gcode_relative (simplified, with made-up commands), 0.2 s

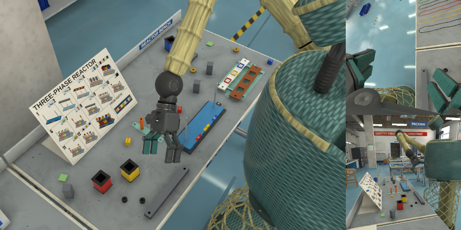R 321 338 314, -42 59 -68, 85 -1 -53, 112. Base. Camera -125 742 1253, 44 -46 -77, -71 -70 0

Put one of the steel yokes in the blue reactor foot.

G91 G1 X-10.1 Y-8.6 Z-18.4 A-5.6 B-4.1 C5.6 S111.9
